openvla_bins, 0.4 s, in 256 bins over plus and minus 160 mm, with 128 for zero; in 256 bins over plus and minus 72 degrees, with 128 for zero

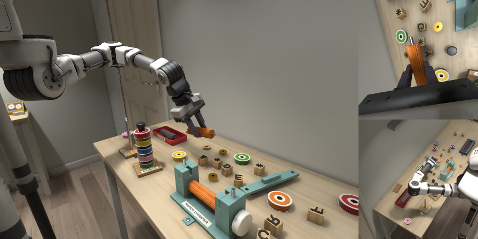R 72 39 679, 45 81 37, -68 58 -45, 31. Base. Camera 389, -8 -95 -32

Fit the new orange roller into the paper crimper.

124 144 53 123 129 136 0 128 128 128
